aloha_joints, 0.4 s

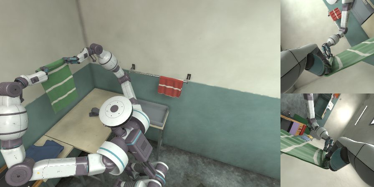R joints 148 46 -48 92 127 -56 -89, 631 -94 1596, 80 60 -7, -60 80 5, 0, tips 19 48 153, 30 62 155, 3 63 155. L joints 147 45 -46 88 133 -59 -96, 638 106 1598, 74 -67 -6, 67 74 -5, 0, tips 19 -50 154, 30 -64 155, 5 -65 155. Torso joints 291. Base. Camera -344 633 2093, 35 -72 -59, -90 -44 1
[2.564, 0.784, -0.811, 1.542, 2.330, -1.025, -1.670, 0.00, 0.019, -0.050, 0.154, 0.030, -0.064, 0.155, 0.005, -0.065, 0.155, 2.591, 0.797, -0.831, 1.609, 2.213, -0.981, -1.549, 0.00, 0.019, 0.048, 0.153, 0.030, 0.062, 0.155, 0.003, 0.063, 0.155, 0.291, 0.000, 0.000, 0.000]

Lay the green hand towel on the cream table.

[2.529, 0.890, -0.868, 1.760, 2.288, -0.893, -1.491, 0.00, 0.026, -0.088, 0.136, 0.028, -0.037, 0.142, 0.007, -0.053, 0.148, 2.494, 0.897, -0.807, 1.735, 2.291, -0.969, -1.498, 0.00, 0.026, 0.084, 0.136, 0.028, 0.037, 0.142, 0.007, 0.050, 0.148, 0.291, 0.000, 0.000, 0.000]
